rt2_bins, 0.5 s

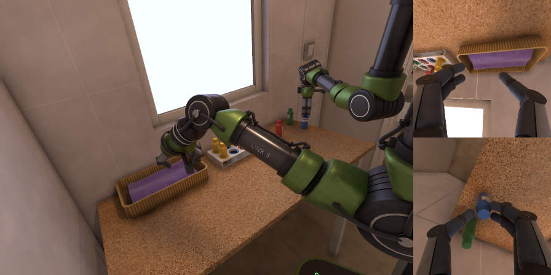R 319 -566 93, -1 0 -100, -16 99 0, 27, tips 0 -22 145, 12 21 146, -12 22 147. L 558 159 192, 44 -38 -82, 65 76 0, 60, tips 0 39 146, 12 -38 147, -12 -38 147. Base. Camera 189 519 517, 52 -72 -45, -84 -53 -13

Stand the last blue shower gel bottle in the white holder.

0 128 128 128 128 128 128 217 128 129 129 128 127 128 128 126 128 128 128 128 128 128 128 133 128 128 128 128 128 128 128 128 128 128 128 128
